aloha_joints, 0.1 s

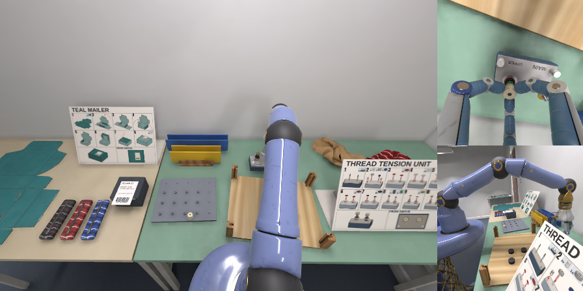R joints 29 62 -6 55 5 64 -87, 581 -329 78, -1 0 -100, 61 79 -1, 18, tips 0 -18 132, 15 8 132, -15 7 132. Torso joints 579. Base. Camera 18 125 788, 69 -22 -69, -31 -95 0
[0.512, 1.085, -0.106, 0.963, 0.095, 1.109, -1.522, 0.13, 0.000, -0.018, 0.132, 0.015, 0.008, 0.132, -0.015, 0.007, 0.132, 0.579, 0.000, 0.000, 0.000]

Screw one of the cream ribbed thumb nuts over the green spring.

[0.475, 1.094, -0.193, 0.954, 0.183, 1.121, -1.091, 0.02, 0.000, -0.012, 0.128, 0.008, 0.004, 0.127, -0.008, 0.003, 0.127, 0.579, 0.000, 0.000, 0.000]
